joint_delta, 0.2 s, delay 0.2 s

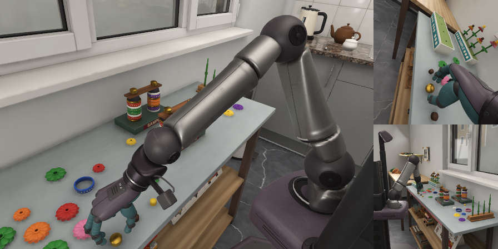R joints -35 34 45 101 -44 21 21, 221 522 34, 1 0 -100, 13 99 0, 40, tips 15 19 125, 23 74 125, 6 74 125, -10 40 66, -22 39 60. Torso joints 468. Base. Camera -120 596 536, 69 -49 -53, -54 -84 8

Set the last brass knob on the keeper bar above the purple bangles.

R478511469507483475518482t500513498i500491499m500490499r500500498l500500498
